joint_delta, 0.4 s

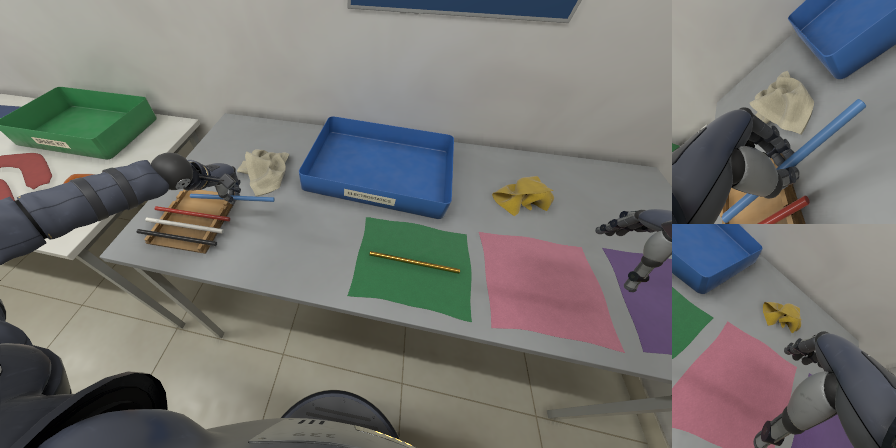R joints 89 94 -93 118 -111 55 -147, 462 -440 232, 0 0 -100, 100 -5 0, 96, tips 15 -12 123, 21 106 124, 4 106 125, -13 107 122, -28 104 102. L joints 57 67 -74 93 51 -40 38, 591 386 102, 7 0 -100, -100 4 -7, 8, tips 16 -33 125, 21 -56 126, 4 -56 125, -12 -53 122, -28 -52 109. Torso joints 795. Base. Head 10 52. Camera 124 13 649, 60 11 -79, 17 -98 0

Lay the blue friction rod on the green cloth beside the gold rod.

R502500502500502503499500 L466458506626308419705492t499482493i499512495m500503499r500504498l501499500 T498 B500500500 E500500
